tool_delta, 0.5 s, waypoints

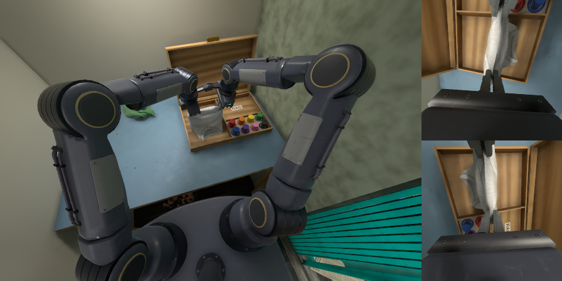R 41 543 542, -18 96 20, -26 -24 94, 7. L -76 543 506, 4 96 27, 31 24 -92, 5. Base. Head -15 57. Camera 706, 0 84 54, 100 0 0

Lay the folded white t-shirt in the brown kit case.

R492558585510500500498 L490442586490500499499 B500500500 E501500
